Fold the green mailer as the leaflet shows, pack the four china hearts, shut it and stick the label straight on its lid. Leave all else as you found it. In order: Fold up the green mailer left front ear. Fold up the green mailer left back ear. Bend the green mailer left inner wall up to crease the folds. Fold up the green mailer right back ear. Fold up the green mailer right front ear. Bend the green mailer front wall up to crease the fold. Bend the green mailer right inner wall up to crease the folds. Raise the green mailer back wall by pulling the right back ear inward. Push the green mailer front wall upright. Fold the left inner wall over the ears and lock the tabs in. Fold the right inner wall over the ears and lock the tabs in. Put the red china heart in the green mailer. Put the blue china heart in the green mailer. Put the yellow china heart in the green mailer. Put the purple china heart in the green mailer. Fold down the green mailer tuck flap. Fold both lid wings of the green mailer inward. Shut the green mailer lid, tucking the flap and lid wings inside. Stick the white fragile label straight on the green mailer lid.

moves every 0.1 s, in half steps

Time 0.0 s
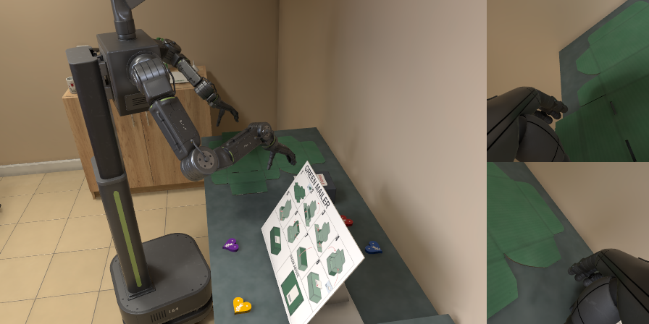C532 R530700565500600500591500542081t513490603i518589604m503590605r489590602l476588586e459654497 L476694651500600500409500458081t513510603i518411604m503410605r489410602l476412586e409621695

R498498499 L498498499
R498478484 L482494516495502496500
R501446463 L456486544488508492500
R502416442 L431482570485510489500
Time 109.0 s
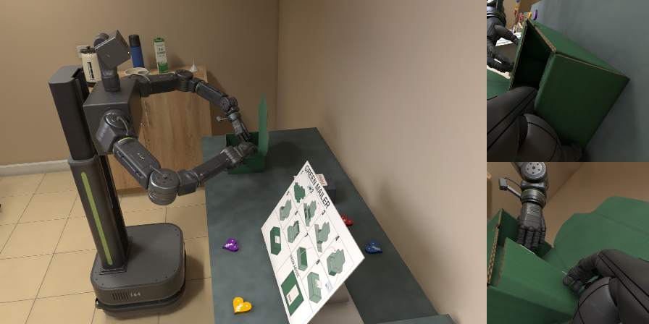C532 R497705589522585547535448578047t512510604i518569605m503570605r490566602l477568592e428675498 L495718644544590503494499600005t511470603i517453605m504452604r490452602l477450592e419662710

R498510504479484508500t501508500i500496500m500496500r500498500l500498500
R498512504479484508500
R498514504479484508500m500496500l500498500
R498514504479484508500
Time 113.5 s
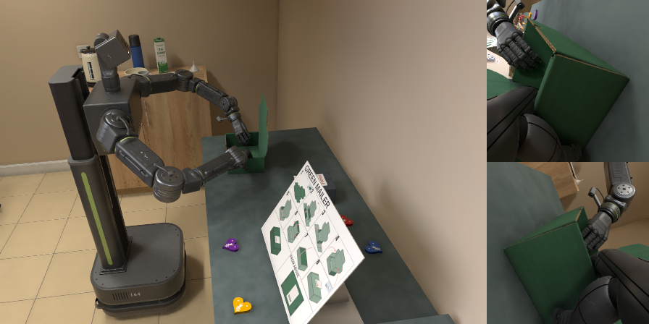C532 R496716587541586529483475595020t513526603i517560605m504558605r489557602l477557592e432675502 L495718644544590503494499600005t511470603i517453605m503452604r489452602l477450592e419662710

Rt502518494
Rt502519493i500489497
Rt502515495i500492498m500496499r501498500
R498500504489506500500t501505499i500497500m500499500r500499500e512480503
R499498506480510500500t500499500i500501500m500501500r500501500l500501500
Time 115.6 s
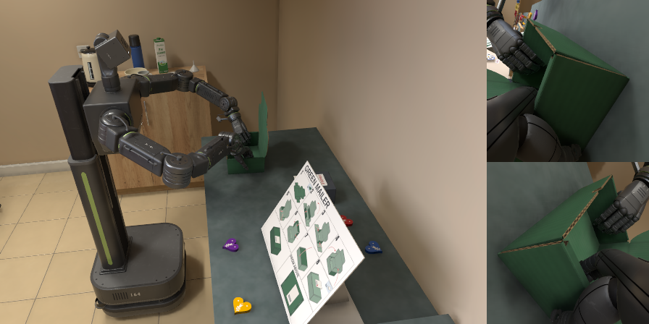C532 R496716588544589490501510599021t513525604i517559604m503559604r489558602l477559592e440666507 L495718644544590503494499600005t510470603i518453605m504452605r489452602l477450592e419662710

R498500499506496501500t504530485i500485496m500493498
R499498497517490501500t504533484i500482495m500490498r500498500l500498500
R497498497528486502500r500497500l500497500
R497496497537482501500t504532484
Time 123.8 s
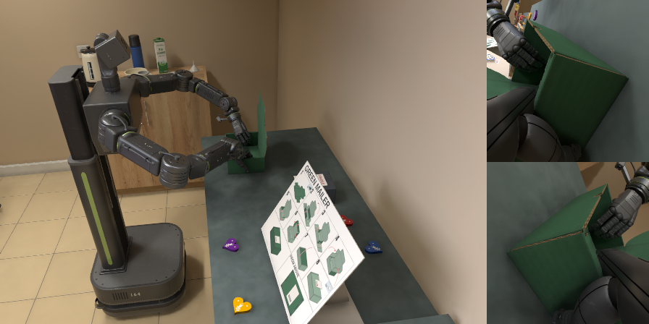C532 R496719588544590502496500600005t510525604i517542604m504543605r489543603l476543592e438665505 L495718644544590503494499600005t510470603i518452604m504452604r489453603l477450592e419662710

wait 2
R498502499t502512497i500496498m500498499r500498499 Lt502491497i500503499m500503499
R498500499t501504499i500499499m500499499r500499500 L498502499t501497499i500501500m500501500r500501500
R498498499t500499500i500501500m500501500r500501500l500501500 L496498498t500501500i500499500m500499500r500499500l500499500
R496492500i500501500m500501500r500501500e501490498 L496494500t500501500i500499500m500499500r500498500l500498500
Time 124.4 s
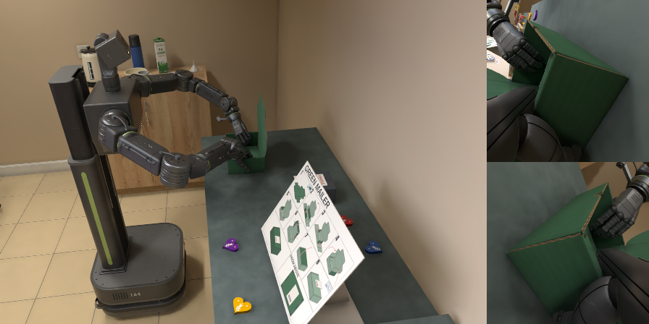C532 R496719588544590501496501600008t510524604i517544604m504544605r489544603l476544592e438664505 L495718644544590503494499600008t510472603i518451605m504451605r489452603l477450592e419662710

R494480499t500499500i500502500m500502500r500502500l500502500 L492480499t500502500i500498500m500498500r500498500l500497500
R489464500t501498500i500503500m500503500r500503500l500503500 L489464500t500502500i500497500m500497500r500497500l500497500e497478507
R483440499t501495499i500508500m500508500r500507500l500506500 L483442499t500506500i500493500m500493500r500493500l500493500
R478422499t502491500i500514501m500514501r501513500l500517500 L479424497t501508501i500491501m500491501r500492499l500491500
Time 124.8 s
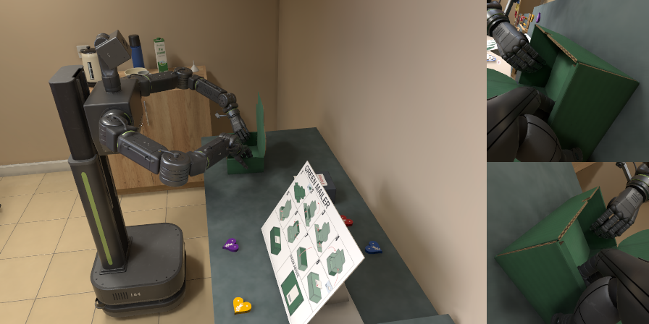C532 R495712588544590501496501600017t510520604i517549604m504550605r489549603l477549592e438662504 L493712644544590503494499600017t510476603i518446605m503446605r489446603l477444592e418659711

R476406500t502494501i500513501r501511499 L477406498t502507501m500492501r500492499l500492500
R471396500t502499501r500508499 L476394496i500496500r500494500
R463392499t501502500m499503500r500505500 L483386484i500498500m500498500e500450504
R453394496 L492382468t501501500e511444490
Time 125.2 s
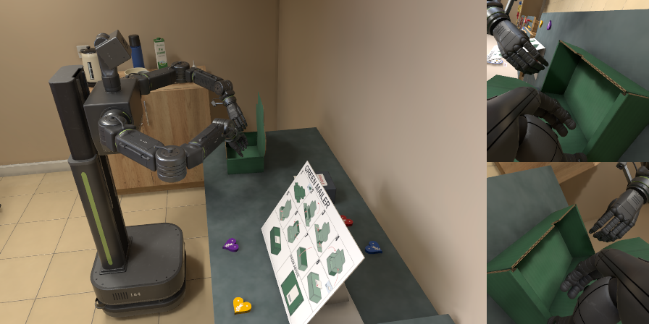C532 R490696588544590501496501600030t512517605i517560605m504560605r490560602l477562592e437655501 L490695643544590503494499600028t512481604i518440605m503440605r489439602l477438592e416652714

R442400493 L500382452
R432408491 L503384444
R424412490 L504386438
R424418490e474464475 L505386434
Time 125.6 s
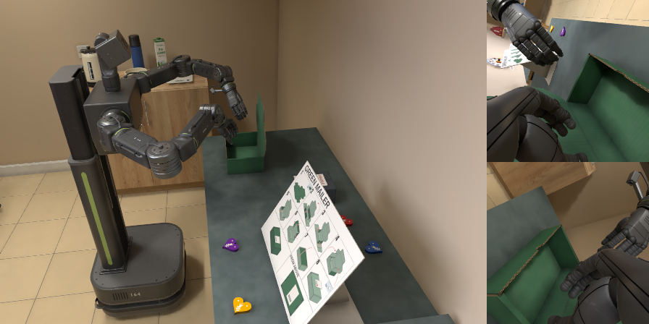C532 R479680586544590501496501600030t513518604i517560605m503560605r490561602l477562592e433649497 L491676634543590503494499600029t513481604i518440605m503440605r489439602l477438592e421643709

R442442493e481470483 L506388433e534442449
L505394436
L503424455
L502458477
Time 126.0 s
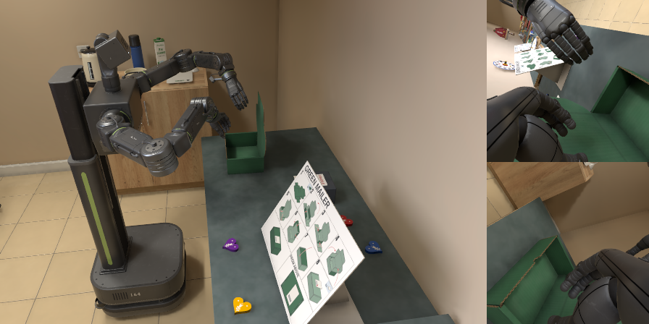C532 R474675586544590501496501600030t513518604i517560605m503560605r490561602l477562592e430645495 L492661624543590504494499600029t513481604i518440605m503440605r489439602l477438592e426634701

hold
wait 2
R497498501
hold
hold
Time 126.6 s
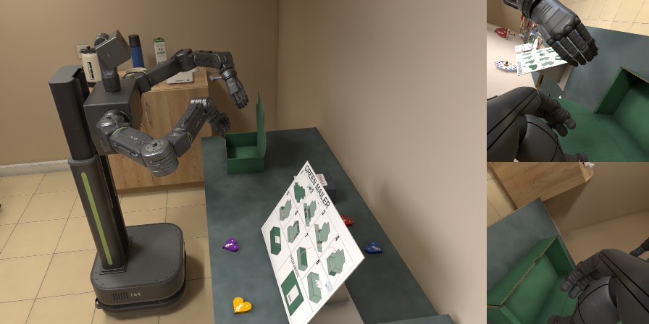C532 R474675586543590501496501600030t513518604i517560605m503560605r490561602l477562592e430645495 L492660624544590503494499600029t513481604i518440605m503440605r489439602l477438592e426633700

R497498501 L497500503
hold
hold
R497498501
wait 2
R497494501 L497496501
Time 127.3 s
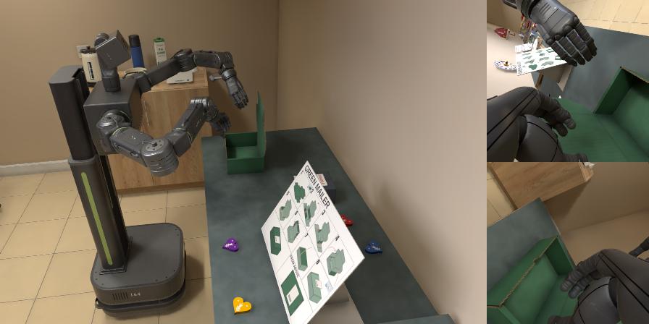C532 R474675586543590501496501600030t513518604i517560605m503560605r490561602l477562592e430645495 L492660624543590503494499600029t513481604i518440605m503440605r489439602l477438592e426633701

R497482501e502484501 L497482501e501482498
R497464501e502466501 L497464501e501466498
R497444501e503450503 L497444501e501450498
R497438501e503446503 L497438501e502446496
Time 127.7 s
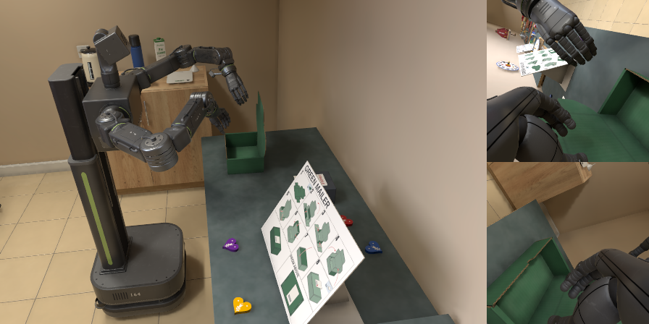C532 R474669586543590501496501600030t513518604i517560605m503560605r490561602l477562592e430641495 L492654624544590503494499600029t513481604i518440605m503440605r489439602l477438592e426629701

R497442501e503448503 L497442501e502448496
R499448502e502452501 L498448499e503452497
R500448500e502450501 L498448499e503450499
R498452499e502448501 L498452499e502450501
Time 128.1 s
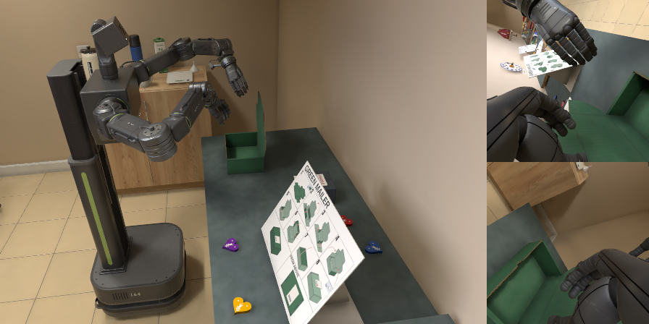C532 R474660586543590501496501600030t513518604i517560605m503560605r490561602l477562592e431632495 L492645624543590503494499600029t513481604i518440605m503440605r489439602l477438592e426620700

R497466501e500458500 L497466501e502460501
hold
R497494501
hold
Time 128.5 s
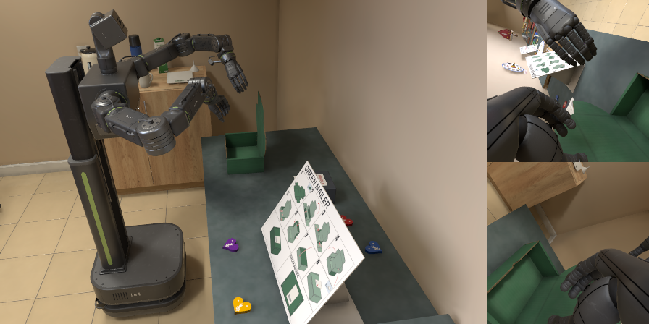C532 R474657586543590501496501600030t513518604i517560605m503560605r490561602l477562592e430627495 L492642624543590503494499600029t513481604i518440605m503440605r489439602l477438592e426615701

hold
hold
hold
B501498499
B504493498
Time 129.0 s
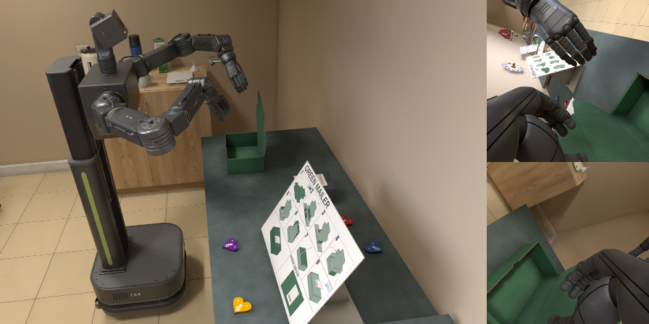C532 R474657586544590501496501600030t513518604i517560605m503560605r490561602l477562592e430627494 L492642624544590503494499600029t513481604i518440605m503440605r489439602l477438592e426615701

B508485495
B513477492
B517469489
B521462488
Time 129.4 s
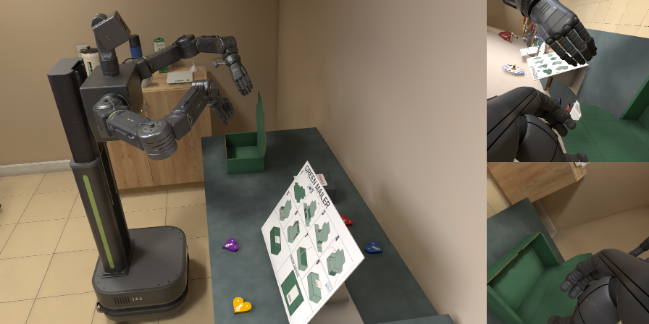C532 R479657576544590500498501600030t513518604i517560605m503560605r490561602l477562592e434627485 L498642614544590502496499600029t513481604i518440605m503440605r489439602l477438592e434615691

B524456486
B527450483
B529445481
B532441480
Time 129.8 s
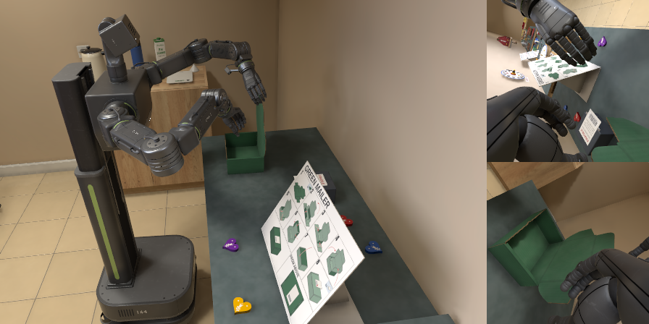C532 R491657552543590498503501600030t513518604i517560605m503560605r490561602l477562592e441627463 L511642589544590500501499600029t513481604i518440605m503440605r489439602l477438592e450615669

B534438480
B535436479
B535434478
B535434477
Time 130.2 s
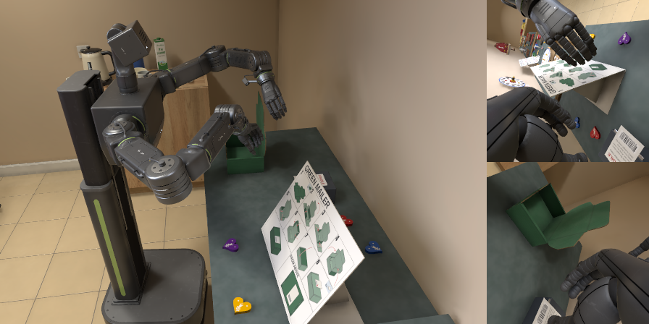C532 R504657519543590496509501600030t513518604i517560605m503560605r490561602l477562592e449627433 L527642554543590498507499600029t513481604i518440605m503440605r489439602l477438592e471615638

B535435478
B534437479
B533439480
L497498503 B531442481
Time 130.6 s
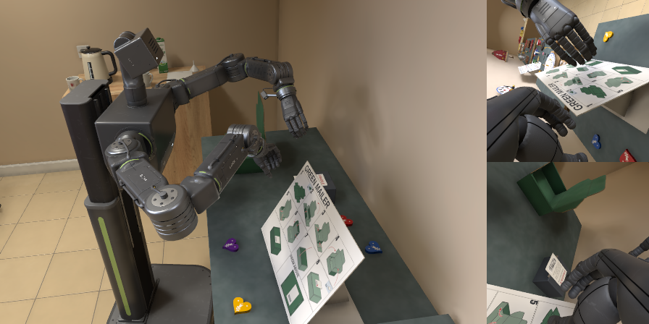C532 R515657485543590493515500599030t513518604i517560605m503560605r490561602l477562592e455627403 L540642519543590495513499599029t513481604i518440605m503440605r489439602l477438592e490615607

B528447482
B525452484
B523459486
B520465488
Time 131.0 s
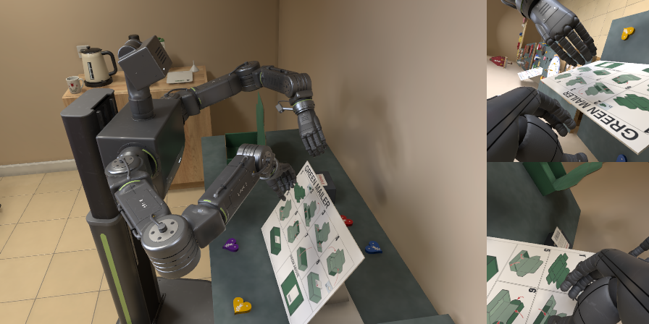C532 R522657458543590491519500598030t513518604i517560605m503560605r490561602l477562592e459627380 L549642491543590493518499598029t513481604i518440605m503440605r489439602l477438592e502615582

B515472490
B511479493
B507488496
hold
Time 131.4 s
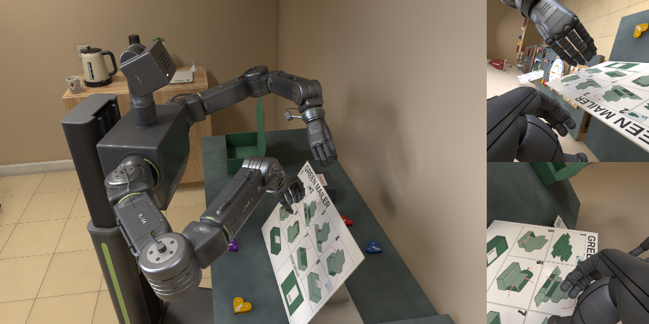C532 R525657446542590490522500598030t513518604i517560605m503560605r490561602l477562592e460627369 L553642478543590492520499598029t513481604i518440605m503440605r489439602l477438592e508615570

hold
hold
hold
hold
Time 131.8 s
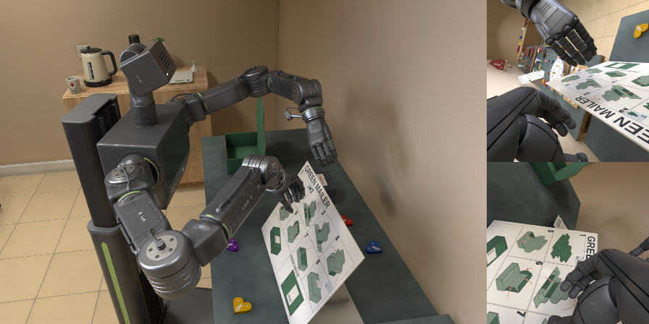C532 R525656447542590490522501598030t513518604i517560605m503560605r490561602l477562592e460627369 L552642479543590492520499598029t513481604i518440605m503440605r489439602l477438592e508615570

hold
hold
hold
hold
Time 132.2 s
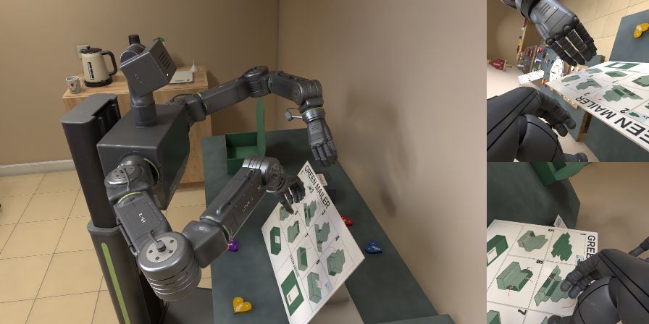C532 R526657446542590490522501598030t513518604i517560605m503560605r490561602l477562592e460627369 L553642479543590492520499598029t513481604i518440605m503440605r489439602l477438592e508615570

hold
hold
L519520522496486505500t500504500i500497500m500497500r500497500l500496500
L538544541491470509500t500509500i500491500m500491500r500491500l501493500
L557566559489458515500t500514500i500486500m500486500r500488500l500487499
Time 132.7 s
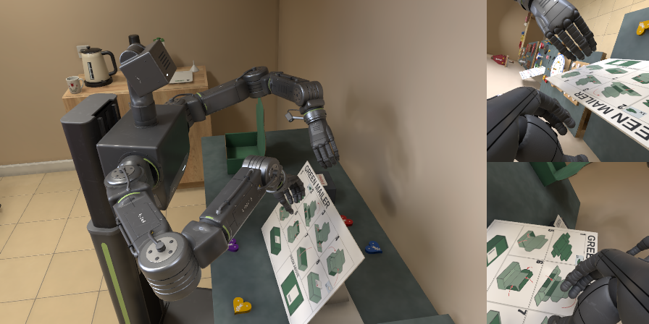C532 R525657446542590490522500598030t513518604i517560605m503560605r490561602l477562592e460627369 L555645481541591493514501599036t512485604i518436606m503436605r489436603l477434592e508617571

L562574563487456518500t500517500i500483500m500483500r500483500l500485498
L562582561488456521500t500514500i500487500m500487500l500488497
L560586558489456524500r500492499l500494498e497540516
L557594554490456526500e502538505
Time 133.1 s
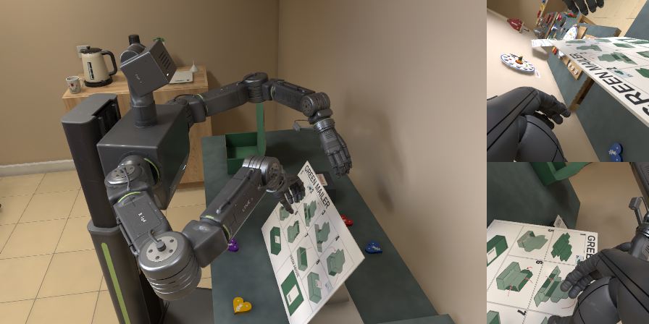C532 R526657446542590490522501598030t513518604i517560605m503560605r490561602l477562592e460627369 L564656490533594496491508599069t512501604i518419606m503420606r489420603l477419589e507623576

L556600551492458527500e506540496
L553610548492458527500e509542489
L553618544495458526500
L548624539497458525500
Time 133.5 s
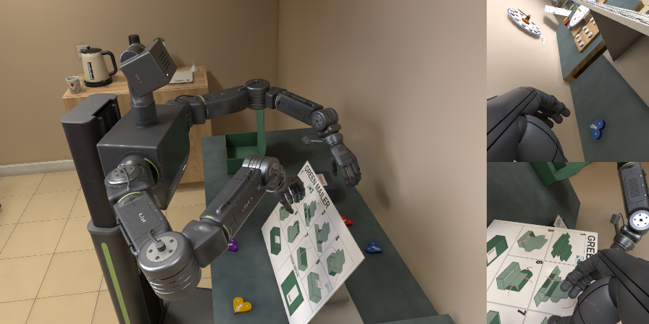C532 R526657446542590490522501598030t513518604i517560605m503560605r490561602l477562592e460627369 L574676499517599498464508593072t512503604i518418606m503418605r489418602l477418589e508630575

L544628533499458526500
L539634526501460522500
L533630519502462521500
L521594512501474512500
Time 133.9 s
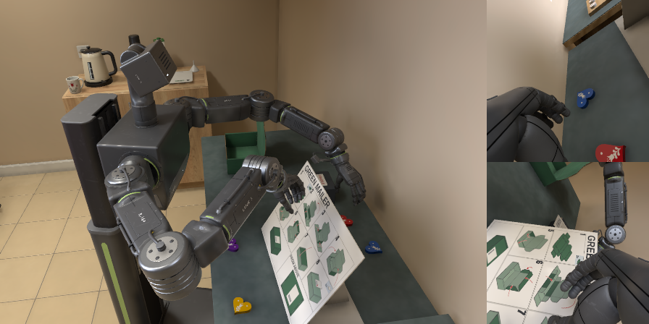C532 R526657446542590490522501598030t513518604i517560605m503560605r490561602l477562592e460627369 L580694504504600499445503583072t512503604i518418606m503418605r489418602l477418589e510640569

L509552504
L502516501
hold
L497498501500500500500
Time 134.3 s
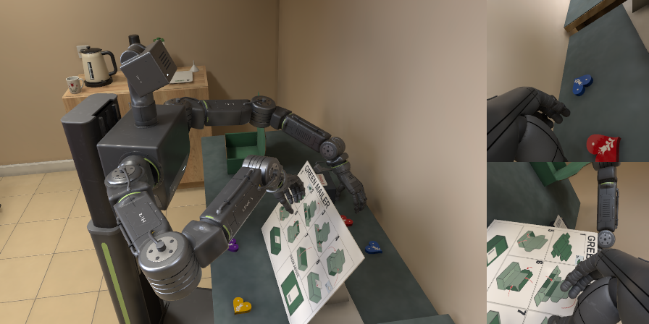C532 R525657446542590490522501598030t513518604i517560605m503560605r490561602l477562592e460627369 L582704505500600500438500578072t512503604i518418606m503418605r489418602l477418589e511643567

hold
hold
L498532499e506514483
L501562498500502500500
L501582498
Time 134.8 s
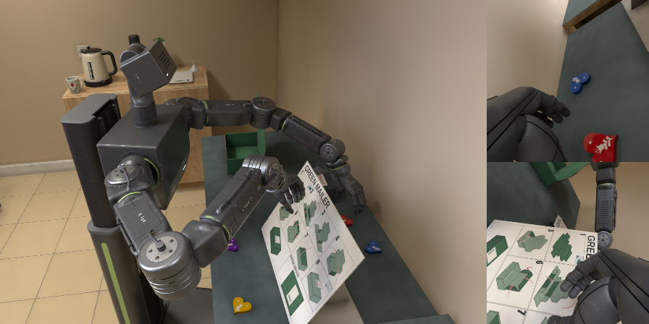C532 R525656446542590490522501598030t513518604i517560605m503560605r490561602l477562592e460627369 L583708504500600500438500578072t512503604i518418606m503418605r489418602l477418589e511644565

L499578497
L497562501
L496544500
L497524501
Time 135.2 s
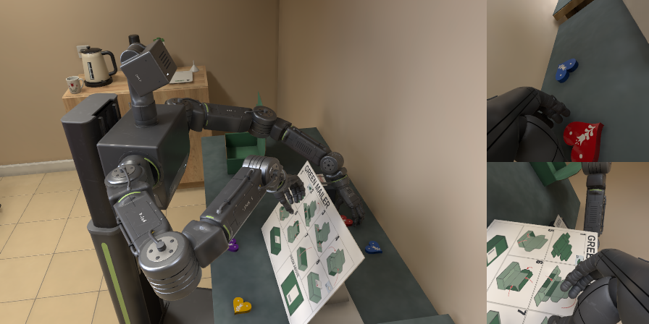C532 R526657446542590490522501598030t513518604i517560605m503560605r490561602l477562592e460626369 L583718504500600500438500579072t512503604i518418606m503418605r489418602l477418589e510651562

hold
hold
L497502501
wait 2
L497500501t500494500i500504500m500505500r500506500l500502501
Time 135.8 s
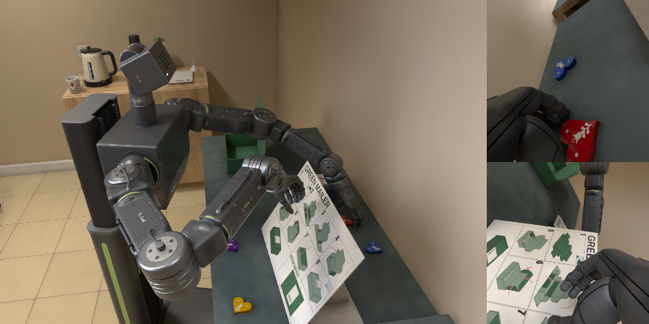C532 R525657446542590490522501598030t513518604i517560605m503560605r490561602l477562592e460627369 L583721504500600500438500579072t512503604i518418606m503419605r489418602l477418589e510652561

hold
Lt500494500i500504500r500506500l500503501
Lt500494500i500503499m500505500r500506500l500504502
Lt500494500i500504499m500505500r500506500
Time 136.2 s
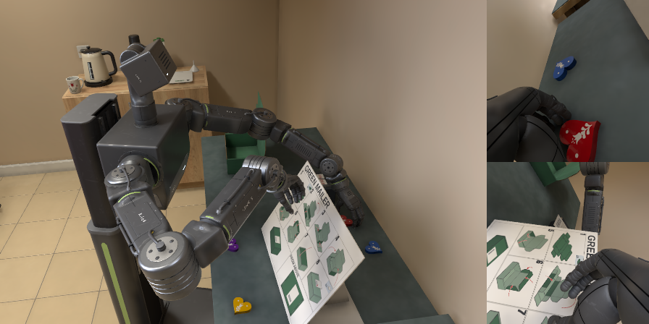C532 R526657446542590490522501598030t513518604i517560605m503560605r490561602l477562592e460627369 L583721504500600500438500579061t513496604i518424605m503421605r489425602l477421590e510652561

Lt500494500i500504500m500505500r500505500l500506501
Lt500495500i500506500m500505500r500505500l500507501
Lt500495500i500506500m500505500r500505500l500506500
Lt500501500i500501500m500505500r500505500l500505500
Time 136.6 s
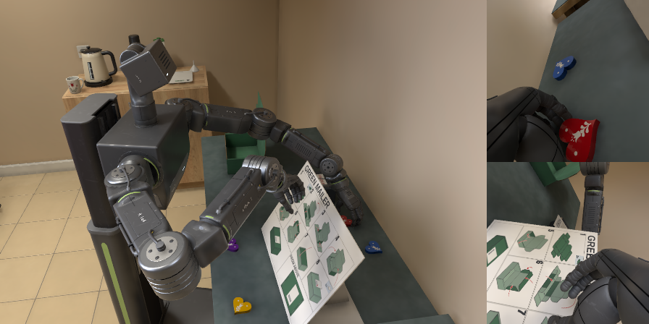C532 R525657446542590490522501598030t513518604i517560605m503560605r490561602l477562592e460627369 L583721504500600500438500579053t513492604i518428605m503425605r489432602l477429592e510652561

Lm500505500r500505500l500505500
Lm500505500r500505500l500506500
Lt500499500m500505500r500505500l500505500
Lm500505500r500505500l500505500
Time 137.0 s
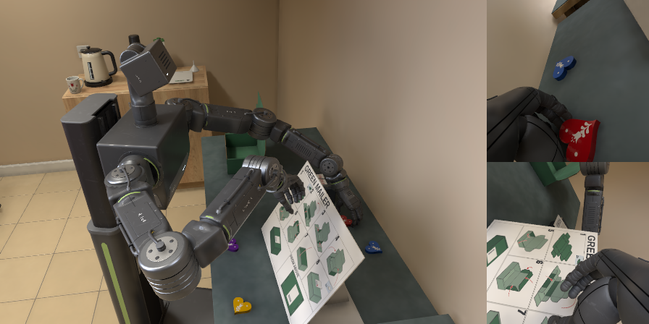C532 R526657446542590490522501598030t513518604i517560605m503560605r490561602l477562592e460627369 L583721504500600500438500579053t513494604i518427605m503429605r489438602l477436592e510652561

Lm500500501r500502500l500502500
Lt500491500i500505500m500501500r500494500l500495500
Lt501484499i499508500m500503500
Lt501480498i499510500m500505500
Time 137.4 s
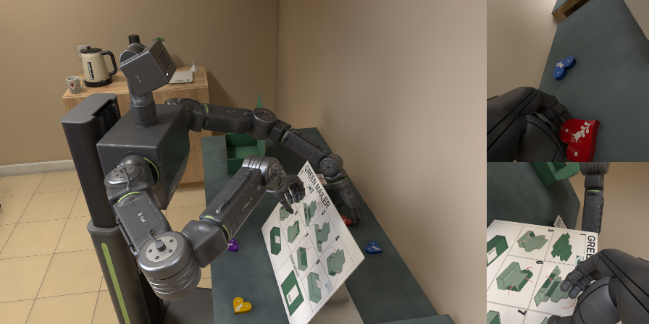C532 R525657446542590490522501598030t513518604i517560605m503560605r490561602l477562592e460627369 L583721504500600500438500579050t513492604i518428605m503429605r489436602l477434592e510652561

Li499510500
Lt501481497i500512499m500507499r500501500l500501500
Li500513499
hold
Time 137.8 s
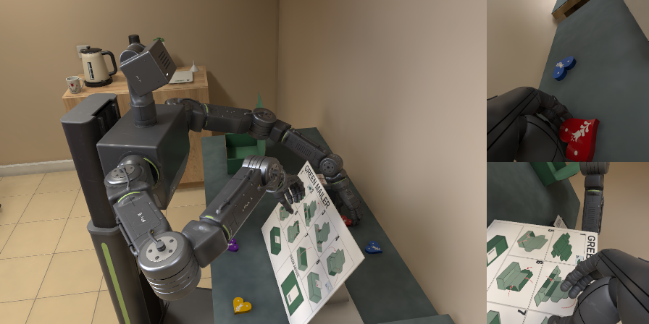C532 R525657446542590490522501598030t513518604i517560605m503560605r490561602l477562592e460627369 L583721504500600500438500579049t513491604i518429605m503429605r489435602l477434592e510652561

hold
L497486501
L497470501
L497444501
L494422504e505452522
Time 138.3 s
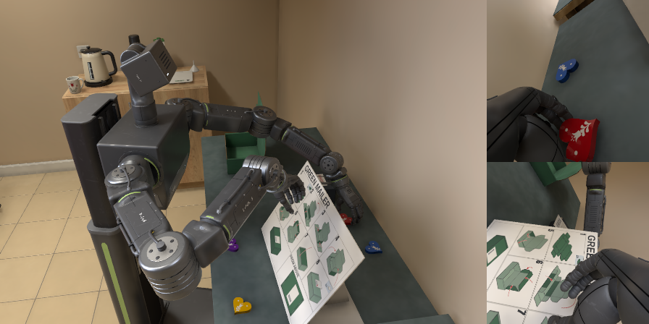C532 R526657446542590490522501598030t513518604i517560605m503560605r490561602l477562592e460627369 L583717504500600500438500579049t513491604i519429605m503429605r489435602l477434592e511650562

L473408521501492503500
L450404539500486504500
L423410555501482507500
L406420563500484509500
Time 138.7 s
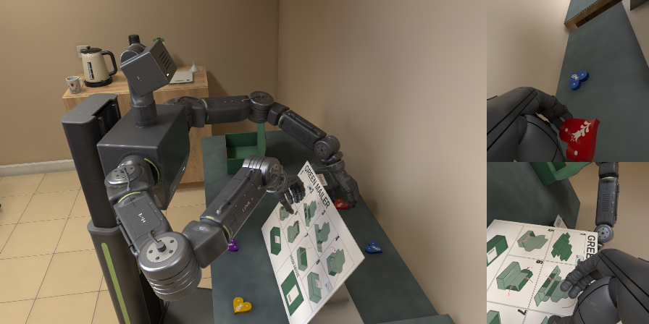C532 R526657446542590490522500598030t513518604i517560605m503560605r490561602l477562592e460627369 L577702509499600500434499575049t513491604i519429605m503429605r489435602l477434592e508639574

L392434563500490509500
Re502500501 L386446563500494511500e435462596
L382460563500500511500e429472589
L379468564500504511500
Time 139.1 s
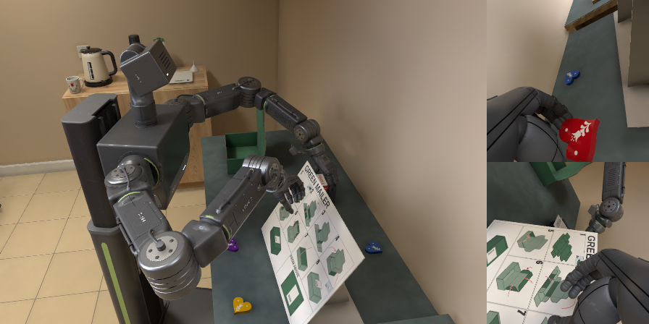C532 R526657446542590490522501598030t513518604i517560605m503560605r490561602l477562592e460627369 L559693519494600500430496572049t513491604i519429605m503429605r489435602l477434592e498632591

L377478568500508511500
L377484569500510509500
L378490572500512509500
L379494573499512508500
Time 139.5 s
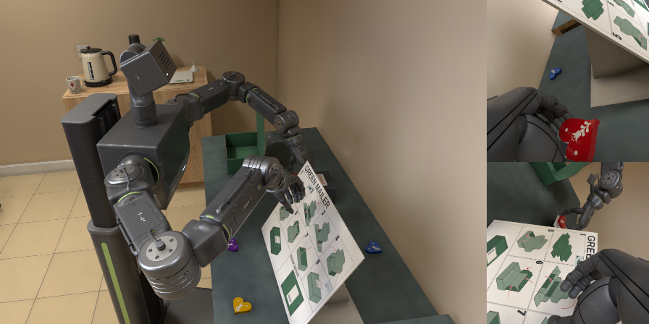C532 R526657446542590490522501598030t513518604i517560605m503560605r490561602l477562592e460626369 L540690530490599500434493575049t513491604i519429605m503429605r489435602l477434592e482631604

L382498576499514506500
L385502580498514505500
L389506586498514504500
L392508589498514504500
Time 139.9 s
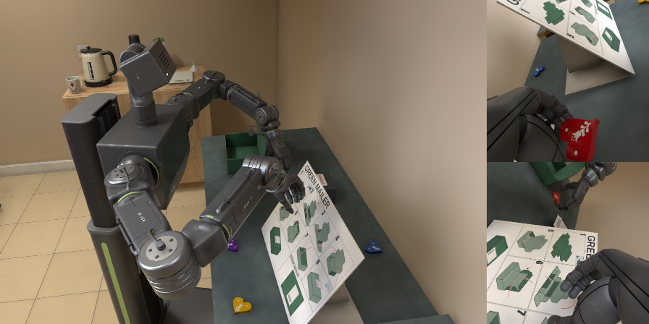C532 R526657446542590490522501598030t513518604i517560605m503560605r490561602l477562592e460627369 L521690543488599500440492579049t513491604i519429605m503429605r489435602l477434592e462633614

L397510596499512502500e353514524
L402510601500512500500e351514514
L410510607499510497500e352516501
L417512612499508497500e357516490
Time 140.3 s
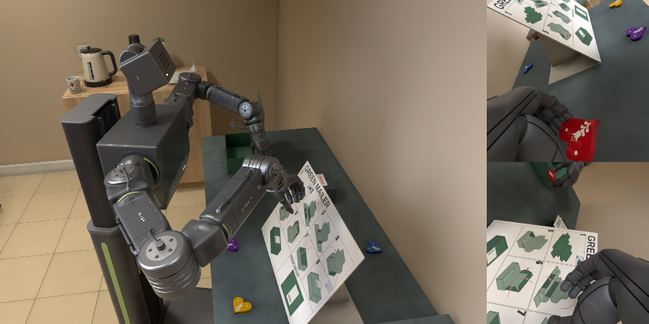C532 R526657447542590490522501598030t513518604i517560605m503560605r490561602l477562592e460627369 L507692557488599500444493583049t513491604i519429605m503429605r489435602l477434592e437635618

L424512619500506496500e366514481
L433510623501504494500e380516474
L443508630500502489500
L453506633500500489500
